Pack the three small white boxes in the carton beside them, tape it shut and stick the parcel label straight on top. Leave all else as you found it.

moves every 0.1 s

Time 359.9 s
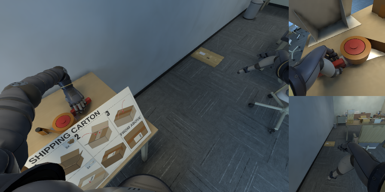C553 R598583352472573563581483556096t515487623i521605625m504606626r487607622l472605602e626588243 L396668350484597479420500561034t515477624i521429625m504427625r488427622l472425609e401585312 E512553

Lt500499500i500504500r500504500l500503500
Lt500497500i500505500m500505500r500505500l500505500
Lt500498500i500504500m500505500r500506500l500505500
Lt500497500i500505500m500505500l500505500
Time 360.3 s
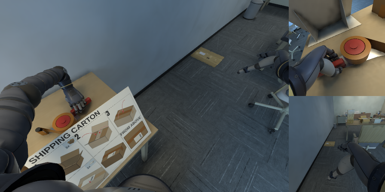C553 R598583352472573563581483556096t515487623i521605625m504606626r487607622l472605602e626588243 L396668350484597479420500561025t516474624i521434625m504433625r488434622l472431609e401585312 E512553

Lt499497500i500504500m500505500r500506500l500506500
Lt499497500i500504500m500505500r500506500l500506500
Lt500501500i501500500m500505500r500501500l500506500
Lm500505500l500506500
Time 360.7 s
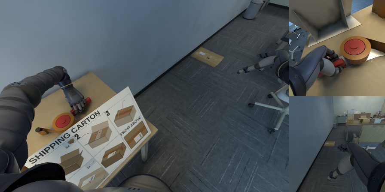C553 R598583352472573563581483556096t515487623i521605625m504606626r487607622l472605602e626588243 L396667350484597479420500561020t515473624i521438625m504438626r487439622l472439609e401585312 E512553

Lt501492498i500504499m500501499r500503499l501503500
Lt502476492i499512496m500504497r500504499
Lt504463485i499519493m500507496r500505498
Lt504462483i499519492m500509496r501505498l500502499
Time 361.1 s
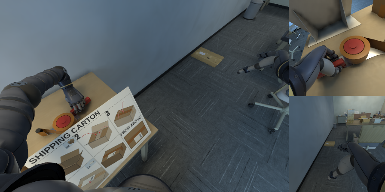C553 R598583352472573563581483556096t515487623i521605625m504606626r487607622l472605602e626588243 L396668350484597479420500561016t516471624i521439625m504439625r487440622l472441610e401585312 E512553

Li499520492r501505498l500503499
Lm501510496
Lt503464483
hold
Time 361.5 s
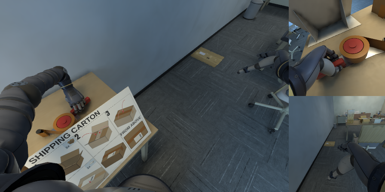C553 R598583352472573563581483556096t515487623i521605625m504606626r487607622l472605602e626588243 L396668350484597479421500561016t516470624i521439625m504440625r488440621l472442609e401585312 E512553

L500498500
L499489499
L498478498
L497471496
